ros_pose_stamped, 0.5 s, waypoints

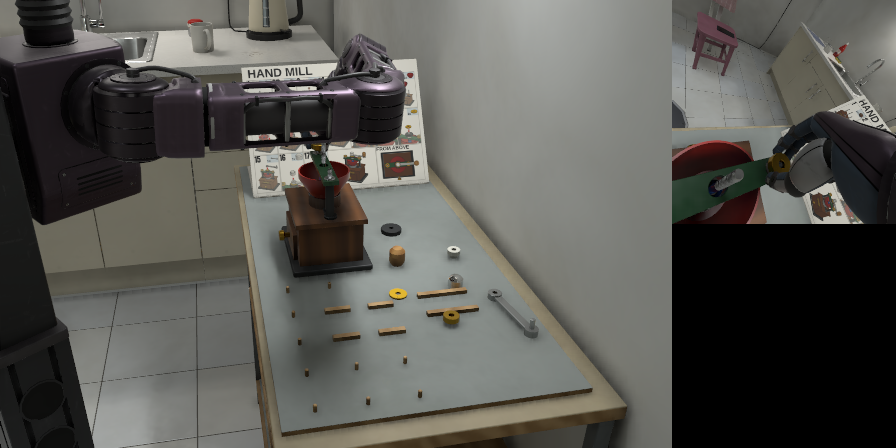R 507 -35 210, 0 0 -100, -13 99 0, 20, tips 12 22 105, 20 53 106, 5 55 105, -9 36 47, -18 35 43. Base. Camera -318 -889 656, 63 62 -46, 70 -72 0
pose: {position: {x: 0.5065, y: -0.0346, z: 0.2102}, orientation: {x: 0.065, y: -0.998, z: 0.001, w: 0.002}}
gripper: {position: 0.0197}
thumb: {thumb_x: 0.0123, thumb_y: 0.0219, thumb_z: 0.1047}
index: {index_x: 0.0201, index_y: 0.0532, index_z: 0.1057}
middle: {middle_x: 0.0047, middle_y: 0.0553, middle_z: 0.1050}
ring: {ring_x: -0.0088, ring_y: 0.0356, ring_z: 0.0470}
little: {little_x: -0.0184, little_y: 0.0352, little_z: 0.0429}
base: {forward: 0.0000, left: 0.0000, turn_left: 0.000}

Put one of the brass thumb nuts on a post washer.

pose: {position: {x: 0.5077, y: -0.0352, z: 0.2106}, orientation: {x: -0.268, y: -0.963, z: 0.003, w: 0.000}}
gripper: {position: 0.0048}
thumb: {thumb_x: 0.0153, thumb_y: 0.0399, thumb_z: 0.0997}
index: {index_x: 0.0181, index_y: 0.0437, index_z: 0.1027}
middle: {middle_x: 0.0057, middle_y: 0.0488, middle_z: 0.1030}
ring: {ring_x: -0.0090, ring_y: 0.0359, ring_z: 0.0470}
little: {little_x: -0.0181, little_y: 0.0352, little_z: 0.0428}
